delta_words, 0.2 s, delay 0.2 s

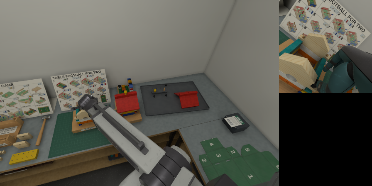R -339 743 554, -2 100 -1, -27 0 96, 10, tips 15 27 122, 15 68 123, 6 36 86, -9 31 78, -18 32 70. Base. Head -36 46. Camera 912, 0 72 69, 100 0 0

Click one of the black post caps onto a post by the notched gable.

R left 1 down 11 away 4 tipnear 1 tipleft 2 close 1t500500500i500500500m500500500r500499499l500500500 B500500500 E501500
